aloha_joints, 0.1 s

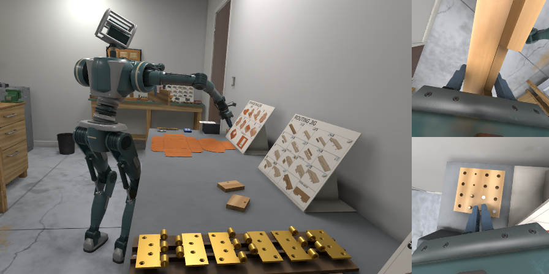R joints 96 73 -122 71 -105 43 -129, 507 -636 69, 38 -34 -86, -65 -76 1, 6. L joints 105 -3 -106 44 -68 89 98, 578 -6 235, 1 0 -100, -80 60 -1, 58. Torso joints 414. Base. Camera -1356 -1138 401, 92 34 -22, 36 -93 7
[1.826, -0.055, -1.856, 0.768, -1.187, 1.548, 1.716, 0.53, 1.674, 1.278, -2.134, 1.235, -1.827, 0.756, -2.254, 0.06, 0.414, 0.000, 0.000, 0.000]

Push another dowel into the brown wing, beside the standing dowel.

[1.828, -0.055, -1.853, 0.766, -1.184, 1.554, 1.715, 0.16, 1.774, 1.330, -2.083, 1.288, -1.838, 0.890, -2.309, 0.00, 0.414, 0.000, 0.000, 0.000]
